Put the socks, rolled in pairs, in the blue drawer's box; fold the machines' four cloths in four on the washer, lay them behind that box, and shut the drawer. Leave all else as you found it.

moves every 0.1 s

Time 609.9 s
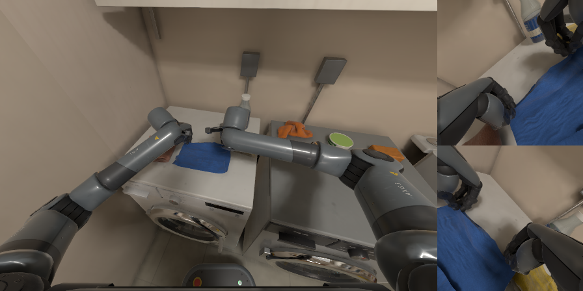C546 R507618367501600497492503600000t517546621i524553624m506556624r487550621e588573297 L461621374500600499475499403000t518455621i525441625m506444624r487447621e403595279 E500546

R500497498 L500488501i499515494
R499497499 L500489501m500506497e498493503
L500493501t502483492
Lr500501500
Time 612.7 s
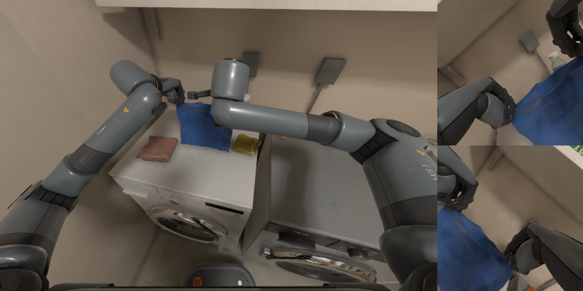C546 R506568366508594533504466594000t517546621i524553624m506556624r487550621e586556302 L461572377509594533477534409000t518455621i525441625m506444624r487448621e399585283 E500546

hold
hold
hold
hold
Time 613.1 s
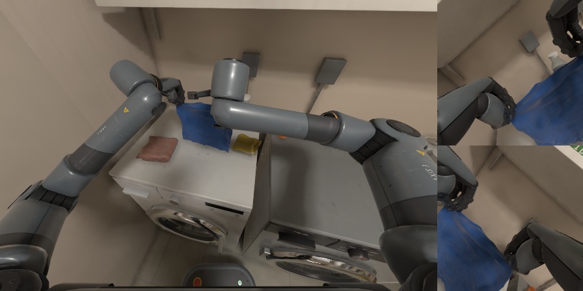C546 R506568366508594533504466594000t517546621i524553624m506556624r487550621e586556302 L461572377509594533477534409000t518455621i525441625m506444624r487448621e399585283 E500546

hold
hold
hold
hold
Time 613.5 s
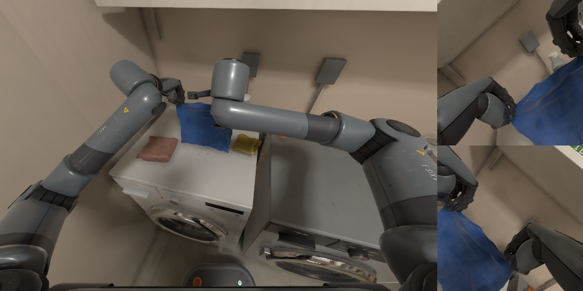C546 R506568366508594533504466594000t517546621i524553624m506556624r487550621e586556302 L461572377509594533477534409000t518455621i525441625m506444624r487448621e399585283 E500546

hold
hold
hold
hold
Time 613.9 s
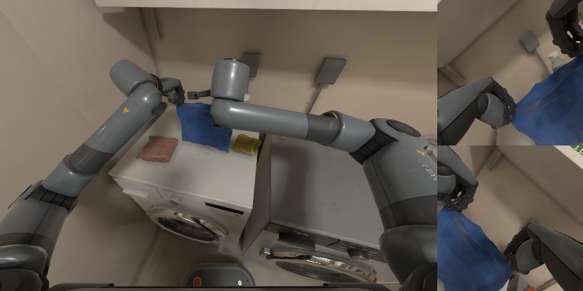C546 R506568366508594533504466594000t517546621i524553624m506556624r487550621e586556302 L461572377509594533477534409000t518455621i525441625m506444624r487448621e399585283 E500546

hold
hold
hold
hold
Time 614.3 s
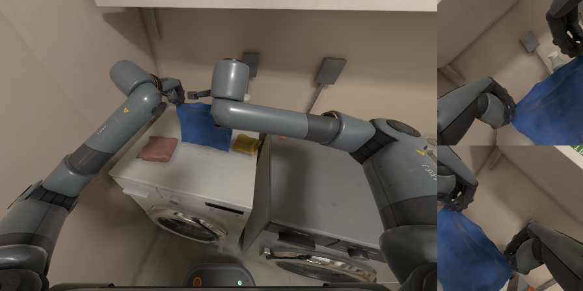C546 R506568366508594533504466594000t517546621i524553624m506556624r487550621e586556302 L461572377509594533477534409000t518455621i525441625m506444624r487448621e399585283 E500546

hold
hold
hold
hold
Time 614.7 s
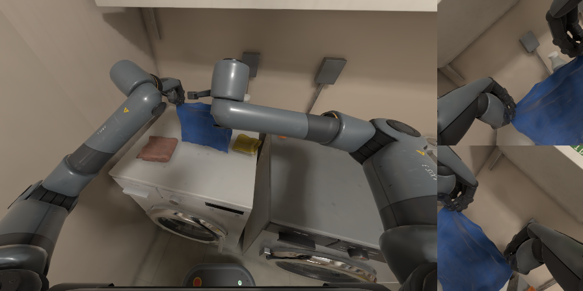C546 R506568366508594533504466594000t517546621i524553624m506556624r487550621e586556302 L461572377509594533477534409000t518455621i525441625m506444624r487448621e399585283 E500546

hold
hold
hold
hold
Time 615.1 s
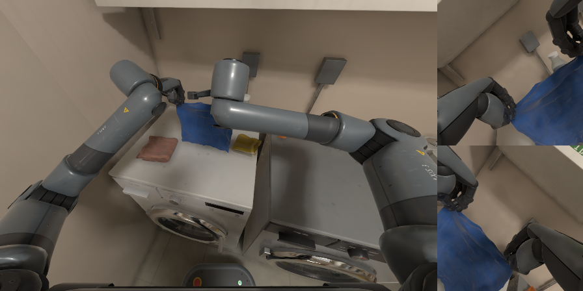C546 R506568366508594533504466594000t517546621i524553624m506556624r487550621e586556302 L461572377509594533477534409000t518455621i525441625m506444624r487448621e399585283 E500546

hold
hold
hold
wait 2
R498502498 L498502498
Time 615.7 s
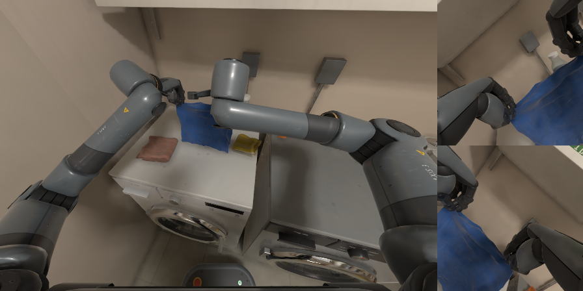C546 R506568366508594533504466594000t517546621i524553624m506556624r487550621e586556302 L461572377509594533477534409000t518455621i525441625m506444624r487448621e399585283 E500546

R497504496 L497503496
R497504495 L497504495
R497504495 L497504495
R498505495 L498505496
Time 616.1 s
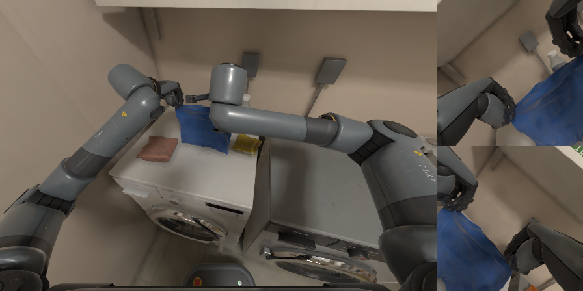C546 R505570364508594533504466594000t517546621i524553624m506556624r487550621e586557303 L460574375509594533477534409000t518455621i525441625m506444624r487448621e397586281 E500546

R499505497 L498505497
R499505500 L499505500
R500506501 L500506502
R501507503 L501507503
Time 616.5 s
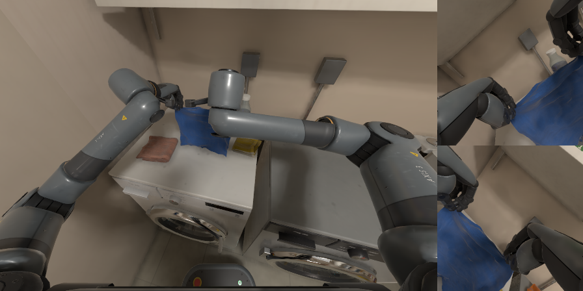C546 R504572363508594533504466594000t517546621i524553624m506556624r487550621e586558303 L459576375509594533477534409000t518455621i525441625m506444624r487448621e397587280 E500546

R502507506 L502507505
R502507507 L502507507
R502508508 L502508508
R502508509 L502508509
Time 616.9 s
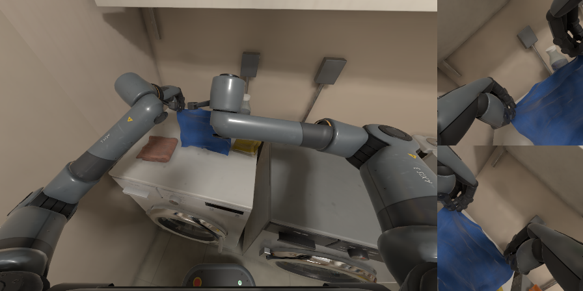C546 R505576366508594533504466594000t517546621i524553624m506556624r487550621e586559302 L460580378509594533477534409000t518455621i525441625m506444624r487448621e398588280 E500546

R502507510 L502507509
R502507509 L503507509e503498504
R502508509 L503508510
R503508510 L502508510
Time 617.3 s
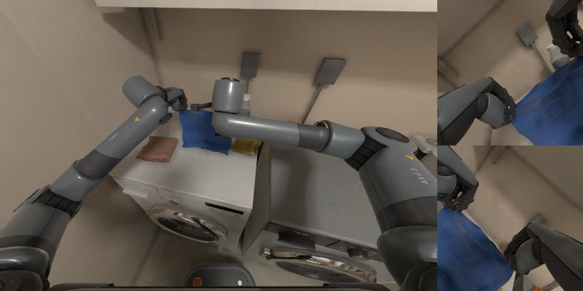C546 R506580371509594533504466594000t517546621i524553624m506556624r487550621e586561302 L461583382509594533477534409000t518455621i525441625m506444624r487448621e400588282 E500546

R503508510 L502509509
R503508509 L503508509
R502509508 L502508509
R502509509 L502509509
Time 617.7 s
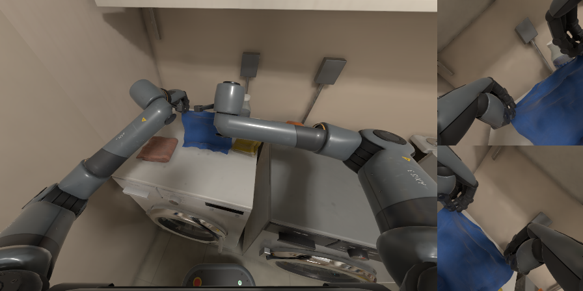C546 R507583375509594533504466594000t517546621i524553624m506556624r487550621e586562302 L462587386509594533477534409000t518455621i525441625m506444624r487448621e402589283 E500546

R502509509 L502510508
R502509509 L502509508
R503509508e500500500 L503508508
R503509508 L502509509
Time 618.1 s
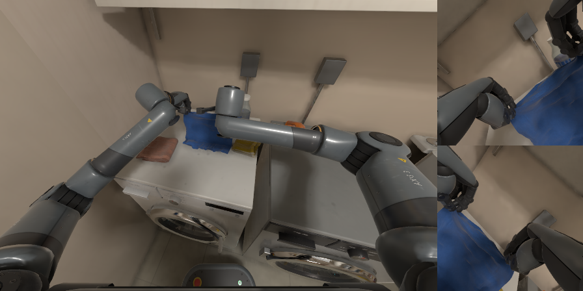C546 R508588379509594533503466594000t517546621i524553624m506556624r487550621e586563302 L463591390509594533477534409000t518455621i525441625m506444624r487448621e404590284 E500546

R503509509 L502510508
R502510509 L502510508
R502509508 L502509509
R502509508 L502509509
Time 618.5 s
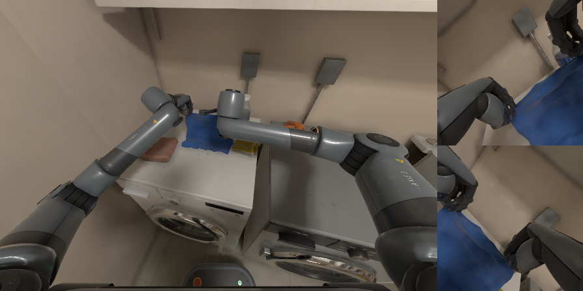C546 R509592382509594533503466594000t517546621i524553624m506556624r487550621e585564301 L464595394509594533477534409000t518455621i525441625m506444624r487448621e406591286 E500546

R502509508 L502510508
R502510508 L503510508
R502510508 L502509508
R502510508 L502509508
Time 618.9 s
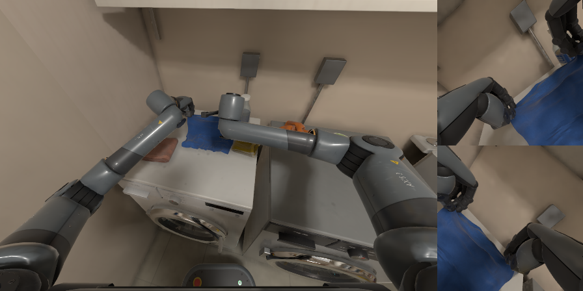C546 R510596386509594533503466594000t517546621i524553624m506556624r487550621e584566301 L465600398509594533477534409000t518455621i525441625m506444624r487448621e409591287 E500546

R502509508 L502510508
R502509509 L502510508
R502510508 L502510508
R502510508 L502510508
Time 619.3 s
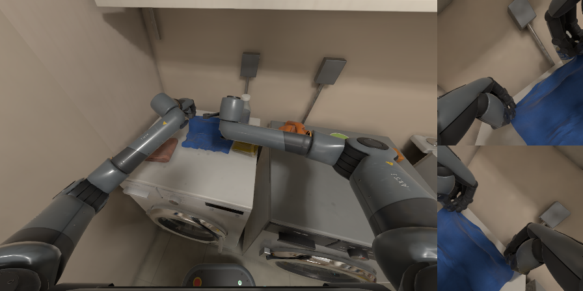C546 R511601390509594533503466594000t517546621i524553624m506556624r487550621e583568302 L466604401509594533477534409000t518455621i525441625m506444624r487448621e412592288 E500546

R502509508e498500501 L502508507
R502505505 L501505504
hold
hold
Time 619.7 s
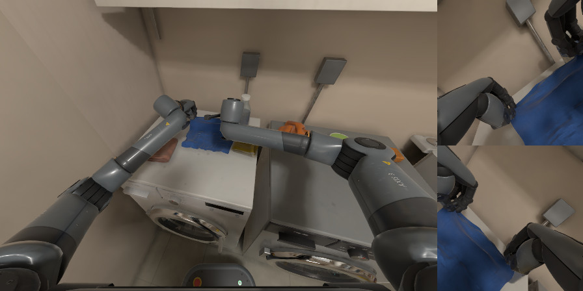C546 R511603392509594533503466594000t517546621i524553624m506556624r487550621e583568302 L466607403509594533477534409000t518455621i525441625m506444624r487448621e413592289 E500546

hold
hold
hold
R499501495 L499500495
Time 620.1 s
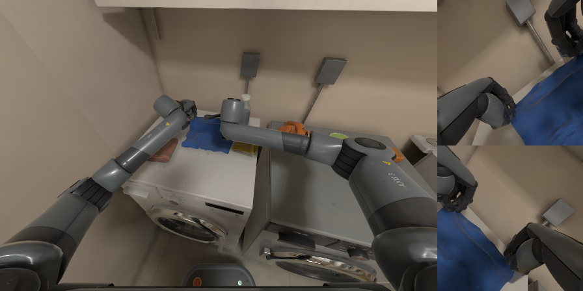C546 R512603392509594533503466594000t517546621i524553624m506556624r487550621e583568302 L466607403509594533477534409000t518455621i525441625m506444624r487448621e413592289 E500546

R497501490 L498501490
R496501487 L496501489
R496501487 L496501489
R497503488 L497502489
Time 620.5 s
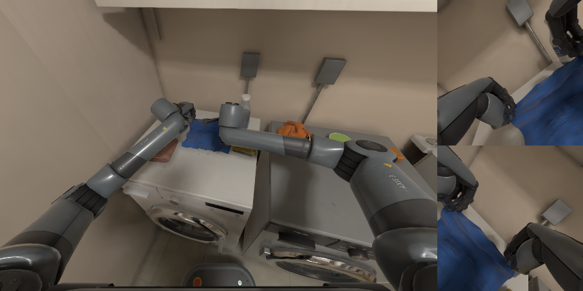C546 R510604387509594534503466594000t517546621i524553624m506556624r487550621e584569301 L465607398509594533477535409000t518455621i525441625m506444624r487448621e411594286 E500546

R497504489 L497504489
R496505488 L497504489
R496506488 L497505489
R496508487 L497506489
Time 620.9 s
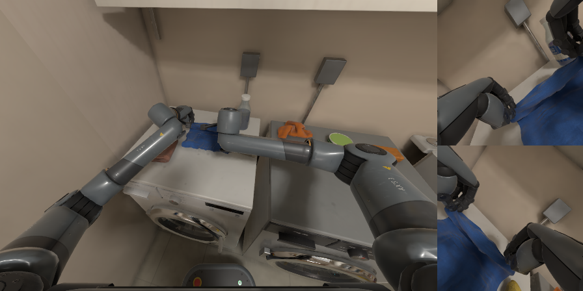C546 R508606382509594534503466594000t517546621i524553624m506556624r487550621e585571300 L464609394509594533477534409000t518455621i525441625m506444624r487448621e408596282 E500546

R497509487e502503498 L497506489
R497509488e501502499 L497506489
R497510488 L497507490e493502491
R497511488 L497508490e493501492
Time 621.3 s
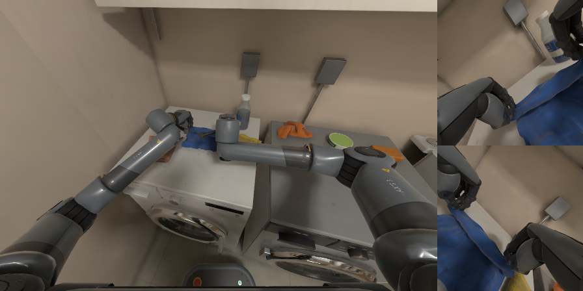C546 R507611376508594534503466594000t517546621i524553624m506556624r487550621e585573299 L462612389509594533477535409000t518455621i525441625m506444624r487448621e405598278 E500546

R497511489 L497509490
R497513489499500500500 L498509490
R497513489 L497510491
R497513490 L497510491
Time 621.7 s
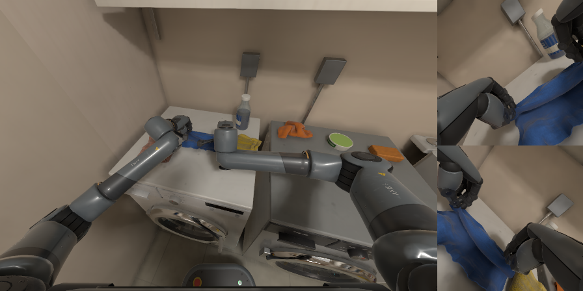C546 R505616371508594533503467594000t517546621i524553624m506556624r487550621e585576298 L461617385509594533477534409000t518455621i525441625m506444624r487448621e403600274 E500546

R497512491 L497509492
R498508494 L498505495
hold
hold
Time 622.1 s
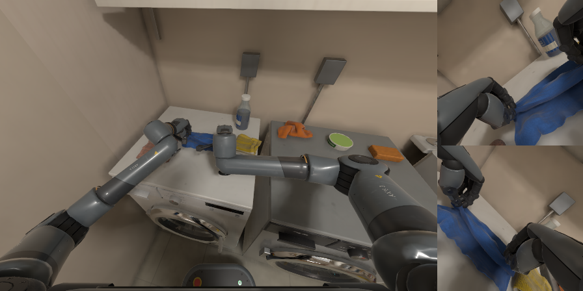C546 R505619369508594533503467594000t517546621i524553624m506556624r487550621e585578297 L460619383509594533477534409000t518455621i525441625m506444624r487448621e402601271 E500546

hold
hold
R500500498496501501500 L500500498496500501500
R499501495492502502500 L499501497492500502500
R498501494491502503500 L499501497490500503500
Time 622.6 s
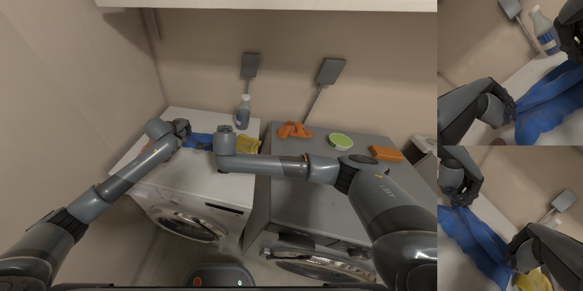C546 R505619368507596527505472596000t517546621i524553624m506556624r487550621e585578297 L460619382507596528476529407000t518455621i525441625m506444624r487448621e402599273 E500546

R498501495491501503500 L499501497490500503500
R499501495490501502500 L498500497490500502500
R499501495490502502500e498496503 L498500497490500502500
R498501495491502503500 L498501497491500503500
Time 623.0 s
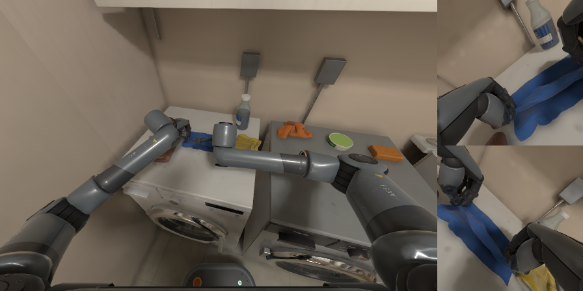C546 R504620365504599513508487599000t517546621i524553624m506556624r487550621e584577298 L459620380504599513475513404000t518455621i525441625m506444624r487448621e402595278 E500546

R499500496492501503500 L499501497491500503500
R500500497494500501500
L500500499498500500500
hold
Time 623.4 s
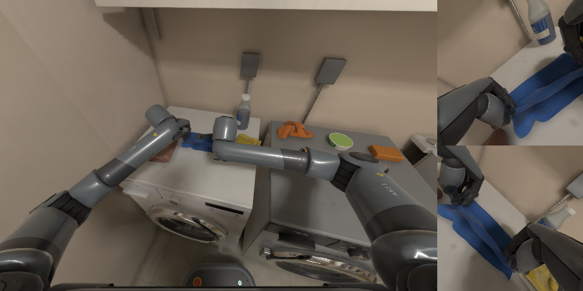C546 R503620364502600504509496599000t517546621i524553624m506556624r487550621e583577298 L459620379501600504475505403000t518455621i525441625m506444624r487448621e403593280 E500546

hold
hold
hold
Rt502507496i500495497m500498498r500505501 Lt501492496i499509496m500501498r500495500
R500500499t501490501i501508500m500507500r499514501 Lt500509501i500497499m500492500r499487500
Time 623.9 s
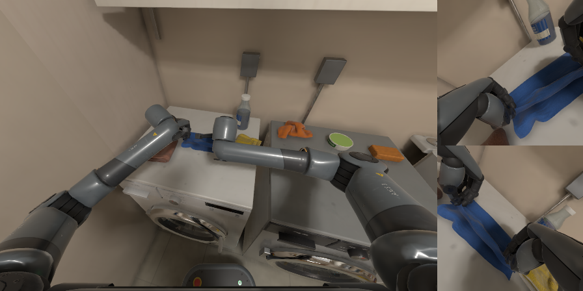C546 R504620364502600504509495599000t517546620i524554623m506556624r487552621e583577298 L459620379501600504475505403000t518454620i525441625m506443624r487446621e403593280 E500546

Rt500478503i501513501m500513500r498518500 Lt499521503i501489500m500486501r498482501
Rt500476504i502516502m500515501r499513500 Lt499524503i501488500m500486501r499487500
R500500500t499484502i501511501m500510500r499509499 Lt499517502r499492499
Rm500504500 Lt500507500m500497500
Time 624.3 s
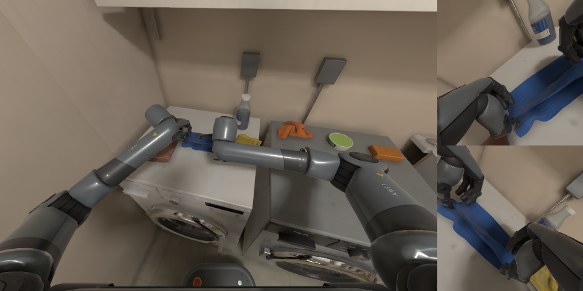C546 R504620364502600504510495599030t517523624i526570625m506571624r485569621e584577298 L459620379501600504475505403031t517477623i526430624m506429624r485430621e403593280 E500546

Li500499500
Lr500499500
hold
R500499500 L500499500
R500495499 L500495499
R500490498 L499490498
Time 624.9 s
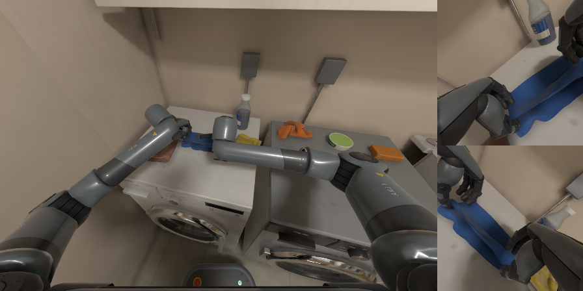C546 R503619364502600504510495599032t517523623i526571625m506571624r485570621e584577298 L459619379501600504475505403032t517477623i526429624m506429624r485429621e403593280 E500546

R499488497 L499487497
R500487497501501500500 L500487497
R504481497502501500500 L500484498501504500500
R508475496503502500500 L499481499502509500500
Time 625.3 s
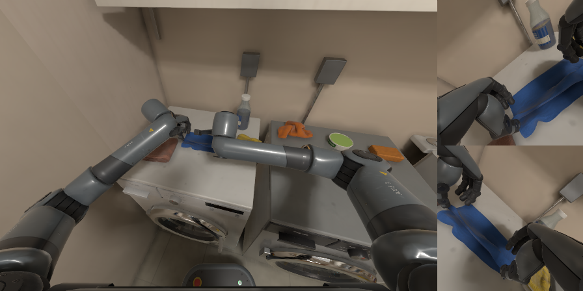C546 R504613363501600506510494599032t517523623i526571625m506571624r485570621e585575299 L459613378501600505473505404032t517477623i526429624m506429624r485429621e402591281 E500546

R510473495504502499500e509487500 L498479500502511500500
R510472495504502499500 L498479499502511500500
R510472496504502499500 L498479499502511500500
R510475496504502499500 L498480500502510500500
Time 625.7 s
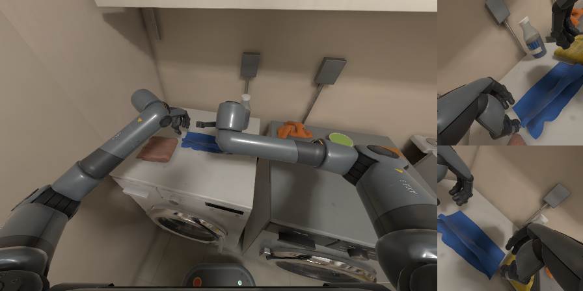C546 R508601361503599512514488598032t517523623i526571625m506571624r485570621e588570298 L458604378502600508457508410032t517477623i526429624m506429624r485429621e398587282 E500546

R506485497 L499488500502506500500
R502495499 L500496500
hold
hold
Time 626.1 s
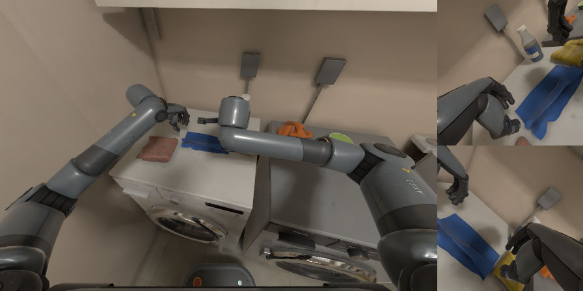C546 R510597360503599514515486598032t517523623i526571625m506571624r485570621e590569298 L458601378502599510452510413032t517477623i526429624m506429624r485429621e398586282 E500546

R496510508501498500500 L503507503501499499500
R493519515502497500500 L507514505503498498500
R492523518502496500500 L508518507503498497500
R492523518503495501500 L507518507503498497500
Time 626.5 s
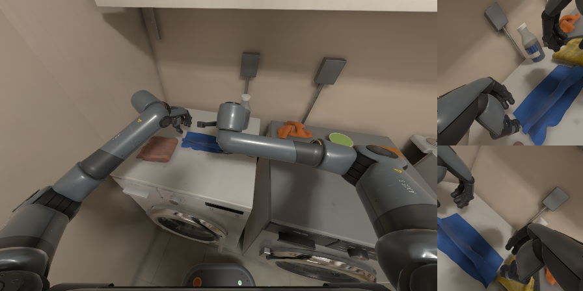C546 R508603366503599516510484598032t517523623i526571625m506571624r485570621e587571298 L460606380505599513455514412032t517477623i526429624m506429624r485429621e399589281 E500546

R492523517503495501500 L507518506504498497500
R493522516503496501500e494505501 L508517505504498497500
R495520510 L505516503
R498518503 L502514501
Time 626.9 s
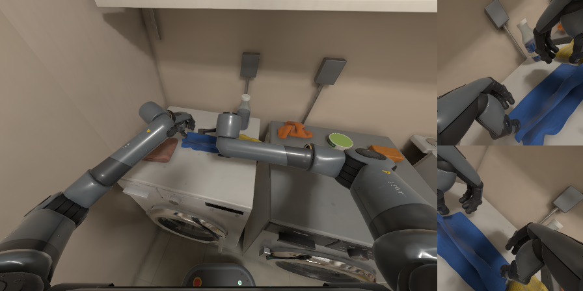C546 R505613372501598520505480598032t517523623i526571625m506571624r485570621e585574298 L463613383508598517457519412032t517477623i526429624m506429624r485429621e402594279 E500546

R500518500 L500514500
R501517500 L500514500
R501517500 L500514500
R500516499 L499512499
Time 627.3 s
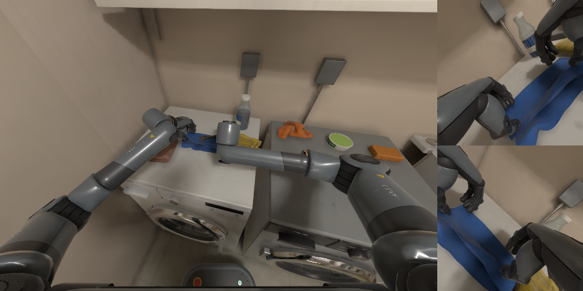C546 R505621372501598520505480598032t517523623i526571625m506571624r485570621e585578297 L463620383508598517457519412032t517477623i526429624m506429624r485429621e403596278 E500546

R498510492 L498508493
R496503486 L497503486
R496499483e503500499 L496499483
R496500483 L495499483
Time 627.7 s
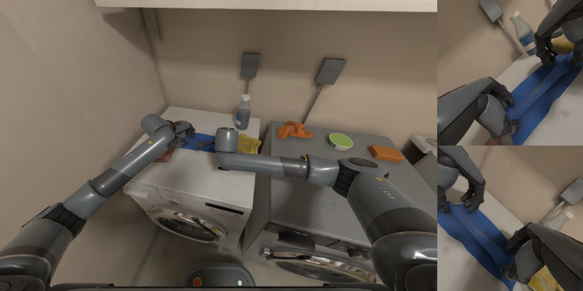C546 R503623367501598520505480598032t517523623i526571625m506571624r485570621e585579296 L462622378508598518457520412032t517477623i526429624m506429624r485429621e400597274 E500546

R496500484 L496500484
R496500483 L496500485
R496500483 L496501485
R496501484 L497500485
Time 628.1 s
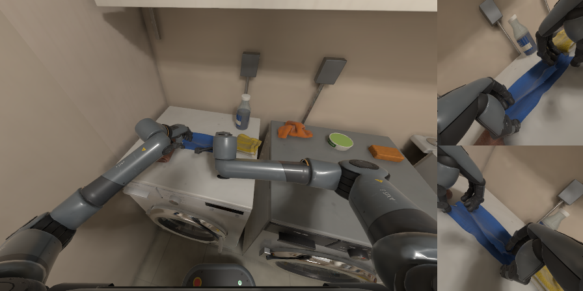C546 R502623360501598520505480598032t517523623i526571625m506571624r485570621e586581295 L460622371508598518457520412032t517477623i526429624m506429624r485429621e397598268 E500546

R498501490 L498500490
L499500497
R500500501
hold
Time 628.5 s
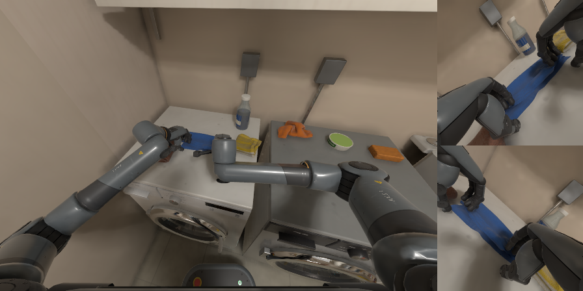C546 R501623358501598520505480598032t517523623i526571625m506571624r485570621e586582295 L459622369508598518457519412032t517477623i526429624m506429624r485429621e395598266 E500546

hold
hold
hold
hold
hold
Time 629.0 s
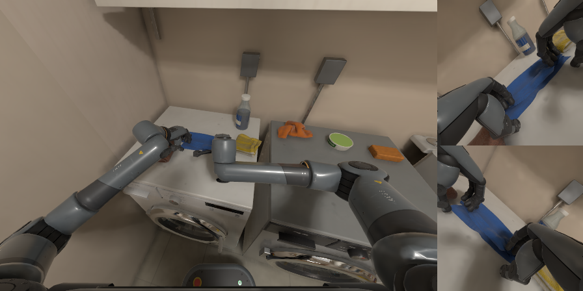C546 R501623358501598520505480598032t517523623i526571625m506571624r485570621e586582295 L459622369508598518457519412032t517477623i526429624m506429624r485429621e395598266 E500546

R500494507494499500500 L502495505495501502500
R499489514489499500500 L503490511490501504500
R499487517487499500500 L504488515488501506500
R499489516487498501500e491484511 L503489515488501506500
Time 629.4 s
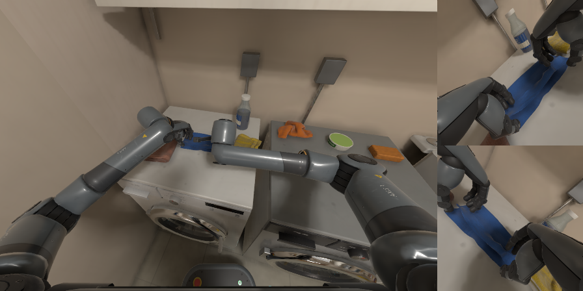C546 R501619363501600504504496600032t517523623i526571625m506571624r485570621e583578298 L461618373502600503455504411032t517477623i526429624m506429624r485429621e398593276 E500546

R499492517487498502500 L503492515488502505500
R499496519487498503500 L504497516488502504500
R499499520488498503500 L504500518488502503500
R499501519489498503500 L504502517489502503500
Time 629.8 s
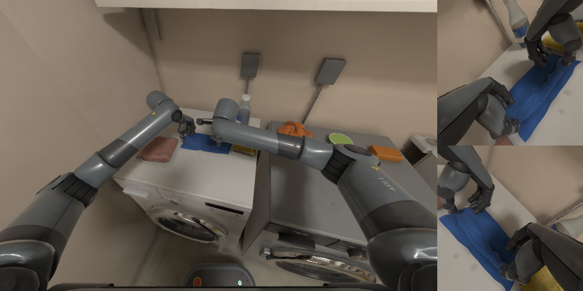C546 R500618371497599485500515599032t517523623i526571625m506571624r485570621e579573302 L462617380496599485453485413032t517477623i526429624m506429624r485429621e406586289 E500546

R499505511493499502500 L502505509493501502500
R499508503 L500508501
R498511498 L499509498
R498510497 L499509497
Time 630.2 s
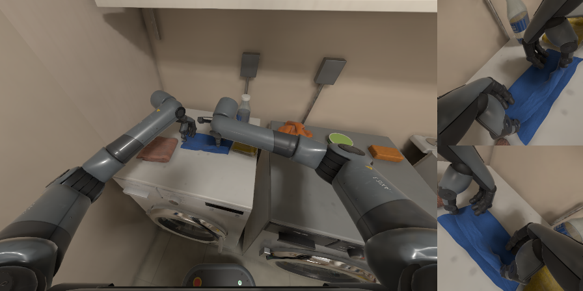C546 R499622372496598481499519598032t517523623i526571625m506571624r485570621e576574303 L462620381495598480453480414032t517477623i526429624m506429624r485429621e410585293 E500546

R498507493 L498506493
R497503488 L497503488
R497500484 L497500485
R496499484 L497499484
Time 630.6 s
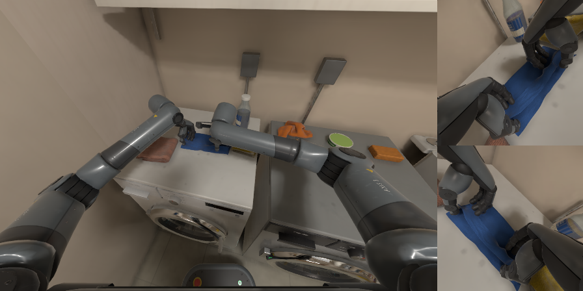C546 R498623367495598481500519598032t517523623i526571625m506571624r485570621e577576301 L461622375495598481453481414032t517477623i526429624m506429624r485429621e407587289 E500546

R496500485 L496499485
R497501485 L496500485
R497500485 L496500485e488500490
R496500485 L496500485
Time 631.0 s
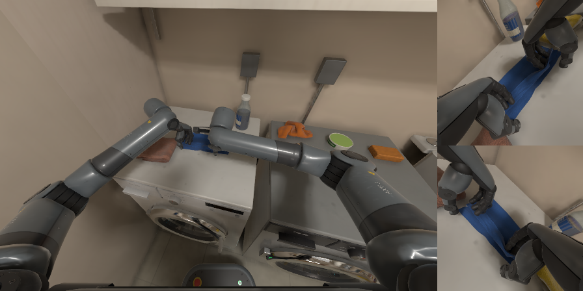C546 R496623360495598481500519598032t517523623i526571625m506571624r485570621e579577300 L459622369495598481453481414032t517477623i526429624m506429624r485429621e402588284 E500546

R496500484e504500499 L496500485
R497499485 L496500485
R500492489 L497493489
R502485492 L498486493
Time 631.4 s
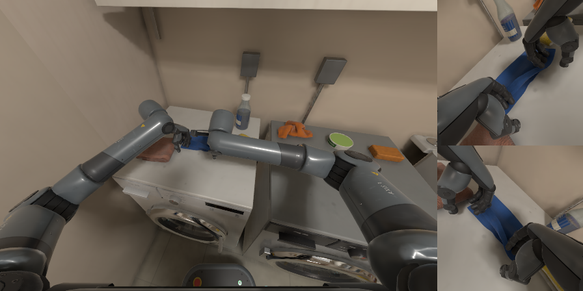C546 R496621355495598481500519598032t517523623i526571625m506571624r485570621e580577300 L458619363495598481453481414032t517477623i526429624m506429624r485429621e398588280 E500546

R503482493 L498484495
R505482493 L497483496500501500500
R511481495503502499500 L497483502503505498500
R518480496507503498500 L498483507506509497500
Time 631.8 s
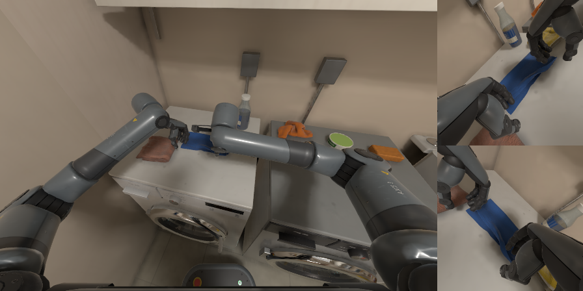C546 R498614352496598483501517599032t517523623i526571625m506571624r485570621e584575299 L457613363495598483450483415032t517477623i526429624m506429624r485429621e396586280 E500546

R522479497508504497500 L498483509508510497500
R524479497508505497500 L498483510508511497500
R523479497508505497500 L498483510508511497500
R521481497507504497500e517489493 L498484509508510497500
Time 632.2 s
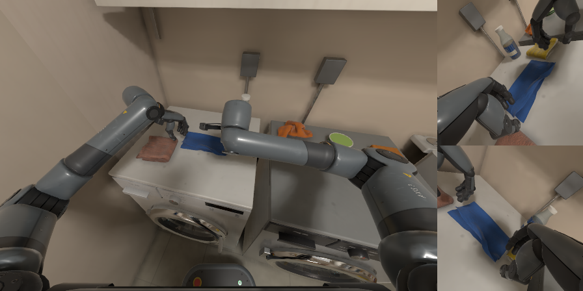C546 R509603351499600497509503600032t517523623i526571625m506571624r485570621e591571296 L456605368498600497434497425032t517477623i526429624m506429624r485429621e395584280 E500546

R513489498504502499500 L499490505505506498500
L499497502
R500500500
R499500500500500499500
